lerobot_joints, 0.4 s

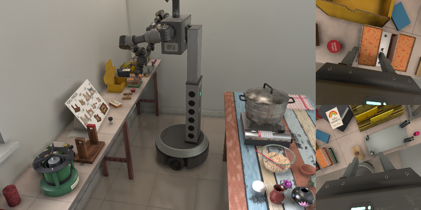R joints 96 46 -122 131 -62 -34 -11, 447 -299 1003, 34 0 -94, 0 -100 0, 60. L joints 80 -2 -126 102 -66 -38 25, 447 61 878, 38 5 -92, 13 -99 0, 64. Torso joints 875. Base. Camera -538 2156 1794, 30 -83 -46, -95 -32 -4
{"right_j1.pos": 96.4, "right_j2.pos": 45.9, "right_j3.pos": -122.5, "right_j4.pos": 130.8, "right_j5.pos": -61.7, "right_j6.pos": -34.0, "right_j7.pos": -11.1, "right_grip.pos": 55, "left_j1.pos": 79.7, "left_j2.pos": -2.3, "left_j3.pos": -126.3, "left_j4.pos": 102.3, "left_j5.pos": -66.5, "left_j6.pos": -38.1, "left_j7.pos": 24.7, "left_grip.pos": 58, "t1.pos": 875.1, "forward.pos": 0.0, "left.pos": 0.0, "turn_left.pos": 0.0}

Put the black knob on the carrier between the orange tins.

{"right_j1.pos": 96.4, "right_j2.pos": 45.7, "right_j3.pos": -122.5, "right_j4.pos": 130.8, "right_j5.pos": -61.8, "right_j6.pos": -34.0, "right_j7.pos": -10.9, "right_grip.pos": 55, "left_j1.pos": 84.1, "left_j2.pos": 0.4, "left_j3.pos": -124.0, "left_j4.pos": 109.9, "left_j5.pos": -70.4, "left_j6.pos": -36.3, "left_j7.pos": 29.6, "left_grip.pos": 58, "t1.pos": 875.1, "forward.pos": 0.2, "left.pos": 0.0, "turn_left.pos": 0.0}
